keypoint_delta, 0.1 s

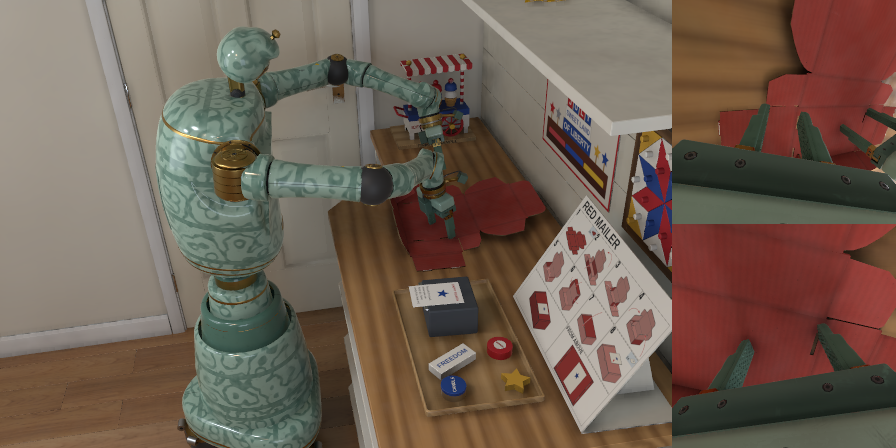R 210 1055 1638, 17 98 10, 48 0 -88, 80. L 241 990 1877, 19 91 -37, -6 -37 -93, 35. Base. Camera 1072, -4 53 85, 100 8 0

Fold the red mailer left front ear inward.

R501512498494499506498503498 L521526506511500503497501503 B500500500
